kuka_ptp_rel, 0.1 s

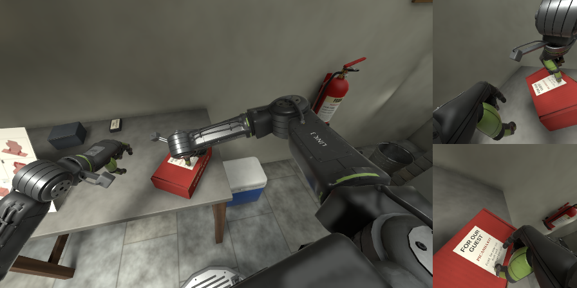R joints 84 23 -105 97 47 -88 125, 531 -98 98, 7 9 -99, 75 -66 -1, 23, tips 15 20 124, 16 72 126, 6 44 74, -10 41 66, -22 39 60. L joints 37 40 -36 119 39 -63 22, 519 118 198, 30 -18 -94, -81 47 -35, 30, tips 15 -16 125, 15 -78 126, 6 -43 75, -10 -40 67, -21 -39 59. Torso joints 434. Base. Camera 98 -29 624, 64 -26 -72, -38 -93 0

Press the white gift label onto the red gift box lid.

R: PTP_REL {A1 1.02, A2 -0.27, A3 -0.87, A4 0.08, A5 0.89, A6 0.38, A7 0.45}
R: GRIP(18.0)
R: SET_thumb({thumb_x -0.9, thumb_y -7.4, thumb_z 1.0})
R: SET_index({index_x -2.0, index_y 9.9, index_z 1.8})
R: SET_middle({middle_x -1.0, middle_y 0.0, middle_z 2.0})
R: SET_ring({ring_x 0.0, ring_y -1.0, ring_z 3.0})
R: SET_little({little_x 1.0, little_y 0.0, little_z 2.0})
L: PTP_REL {A1 0.94, A2 0.00, A3 0.21, A4 0.31, A5 0.68, A6 -1.01, A7 0.18}
L: GRIP(29.2)
SET_torso({t1 -7.1})
